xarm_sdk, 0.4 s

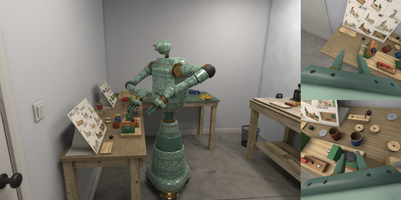R 406 -29 100, 71 4 -70, 8 -100 2, 30. L 437 404 203, 75 -17 -64, -21 -98 1, 40. Base. Camera 1025 1532 619, -46 -86 -24, -88 47 -1
right.set_servo_cartesian([406.2, -29.2, 100.2, 178.2, -45.3, 6.1])
right.set_gripper_position(235)
left.set_servo_cartesian([436.8, 403.6, 202.8, 179.4, -50.2, -11.7])
left.set_gripper_position(308)
base.move(0.0, 0.0, 0.0)

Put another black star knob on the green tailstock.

right.set_servo_cartesian([403.0, -23.6, 79.3, 178.8, -45.2, 6.6])
right.set_gripper_position(160)
left.set_servo_cartesian([437.0, 403.1, 203.1, 179.4, -50.2, -11.7])
